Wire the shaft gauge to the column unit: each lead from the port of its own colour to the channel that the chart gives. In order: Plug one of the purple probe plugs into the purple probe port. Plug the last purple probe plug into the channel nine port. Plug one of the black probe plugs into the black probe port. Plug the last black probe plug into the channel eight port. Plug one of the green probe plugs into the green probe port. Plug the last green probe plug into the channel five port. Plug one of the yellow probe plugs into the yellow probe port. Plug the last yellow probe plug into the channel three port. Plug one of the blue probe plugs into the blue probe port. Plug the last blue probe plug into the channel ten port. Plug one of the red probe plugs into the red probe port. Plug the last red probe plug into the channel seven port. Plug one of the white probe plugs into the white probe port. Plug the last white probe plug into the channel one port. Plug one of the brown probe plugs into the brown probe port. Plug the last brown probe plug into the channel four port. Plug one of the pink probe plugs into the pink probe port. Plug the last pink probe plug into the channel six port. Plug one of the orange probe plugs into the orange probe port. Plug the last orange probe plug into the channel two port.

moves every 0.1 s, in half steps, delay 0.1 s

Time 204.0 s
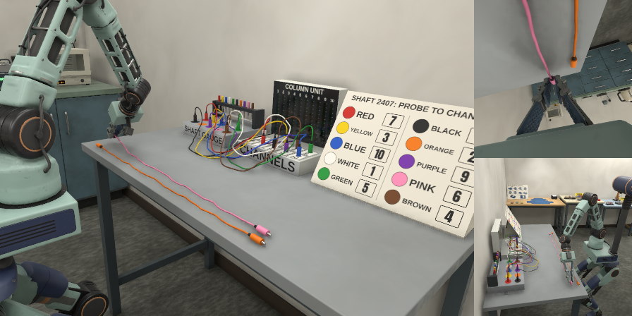C519 R390590567451564558424501435012e405478474

R550398500495476467500
R558416503493472459500
R564438501494470455500
R570458502494470455500
R576470502494470455500
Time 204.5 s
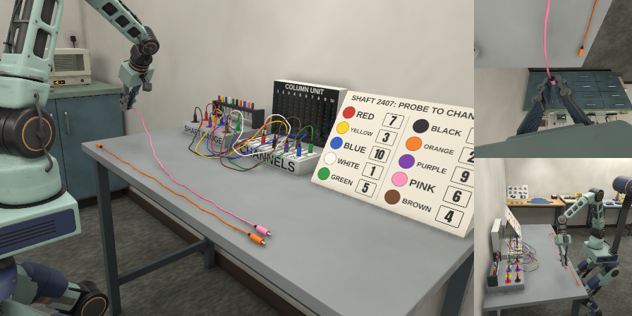C519 R405565567462581545443518420012e398472463

R580482502492470453500
R580494502492470453500
R580500504494470455500
R582500506494470455500
R579500510494470453500
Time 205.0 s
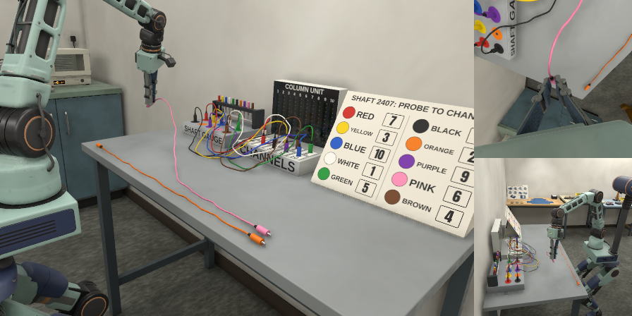C519 R427560568489594532479530407012e398475469

R577502514494470453500
R579502518494468453500
R577502520494470455500
R576500524496470454500
R576502526496470454500
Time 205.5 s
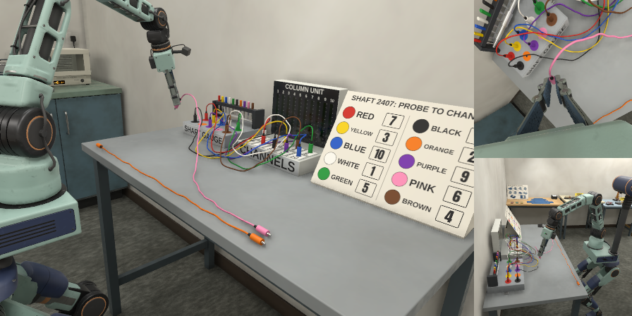C519 R449560572522594528519524405012e398478475

R580504530494470453500
R584510533494470455500
R591530537495474463500
R593552538496480472500
R568572527499490484500
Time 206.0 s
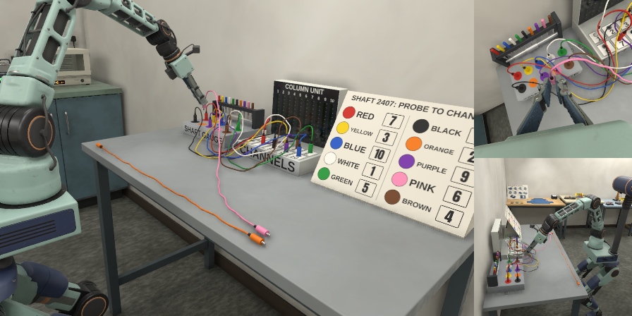C519 R472563581549581533551504414012e399483484

R535578513503496492500
R512560503
R500536500
R498514500
hold
